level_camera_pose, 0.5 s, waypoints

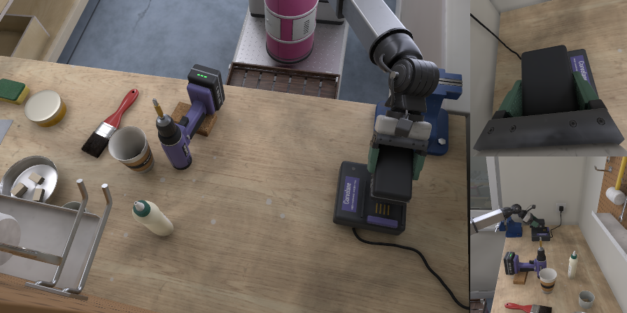R 246 737 308, -19 59 -78, -97 -1 23, 72. Camera 1734, -9 90 43, 99 10 0
R562684327481559422403499523072

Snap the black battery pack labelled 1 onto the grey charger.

R561691327481558421403500523062
